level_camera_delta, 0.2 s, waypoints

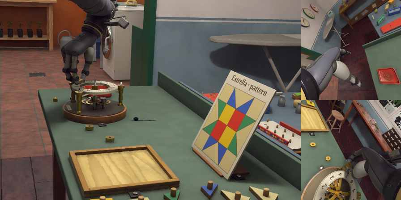R -193 297 1215, -2 100 0, -62 -2 -79, 15, tips 15 32 124, 24 63 125, 6 61 125, -10 43 56, -22 42 51. L -175 121 1622, 0 100 0, -83 0 -56, 96, tips 15 12 123, 21 -106 124, 4 -106 125, -13 -107 122, -28 -104 102. Base. Camera 1230, 1 28 96, 100 -5 0

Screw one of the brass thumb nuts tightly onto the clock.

R500509504500490500486t501515495i499493498m500492497r500500500l500500500 L500500499 B500500500
